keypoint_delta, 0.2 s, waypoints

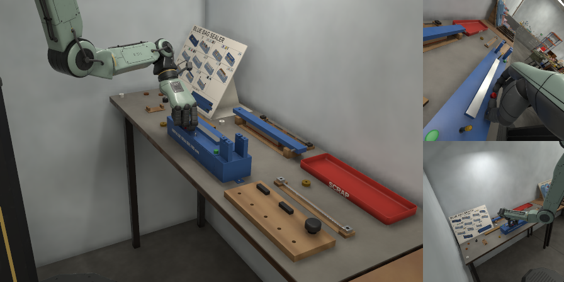R -73 609 1347, 3 100 -3, 49 -4 -87, 11, tips 22 33 128, 24 74 131, 8 54 77, -13 51 69. Base. Camera 671, 1 43 90, 100 -2 0

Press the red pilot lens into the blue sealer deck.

R500500500498501504503500496t500500501i500506500m500500507r500497508 B500500500
